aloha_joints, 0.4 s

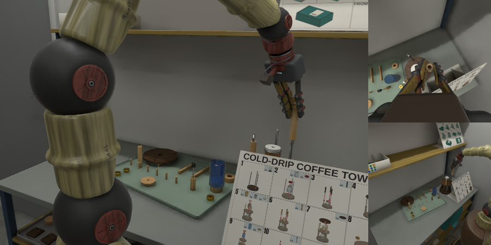R joints 37 -4 22 92 -5 40 4, 531 -398 1194, 36 -35 -86, -63 -77 5, 19. Torso joints 182. Base. Camera -361 -225 1397, 94 17 -28, 19 -98 2
[0.648, -0.066, 0.378, 1.605, -0.091, 0.696, 0.078, 0.14, 0.182, 0.000, 0.000, 0.000]

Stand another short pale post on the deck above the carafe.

[0.649, -0.066, 0.388, 1.618, -0.092, 0.674, 0.080, 0.07, 0.184, 0.000, 0.000, 0.000]
